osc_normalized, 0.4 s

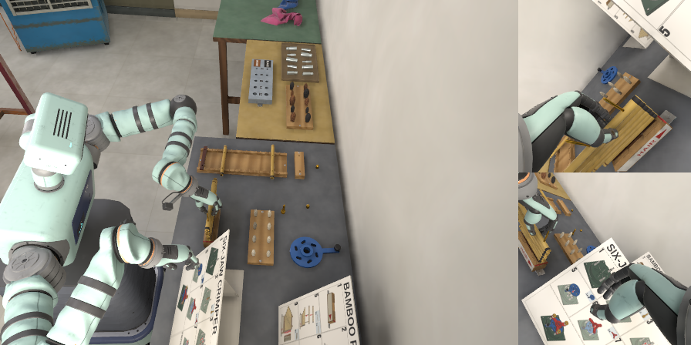R 448 -203 238, 0 0 -100, 98 19 0, 19, tips 12 24 104, 18 55 105, 3 56 105. L 499 24 125, 3 2 -100, -100 8 -3, 10, tips 13 -28 105, 18 -50 105, 3 -51 105. Base. Camera 594 -561 1063, 6 62 -78, 100 -3 5

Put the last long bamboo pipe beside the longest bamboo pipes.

[0.000, 0.000, 0.000, 0.000, 0.000, 0.000, 0.52, 0.000, 0.000, 0.000, 0.000, 0.000, 0.000, 0.000, 0.000, 0.000, 0.000, 0.000, 0.000, 0.000, 0.000, 0.000, 0.59, -0.001, 0.032, 0.003, 0.000, -0.026, 0.003, 0.000, -0.029, 0.002, 0.000, 0.000, 0.000]
